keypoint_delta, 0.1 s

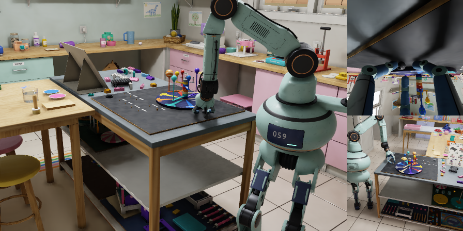R 160 537 1610, -2 68 74, -88 -36 31, 38, tips 0 -27 147, 23 14 147, -23 13 147. Base. Camera 1331, 1 34 94, 100 -2 0

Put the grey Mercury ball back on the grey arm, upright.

R500495494496498501504502499t500499500i501500500m500500500
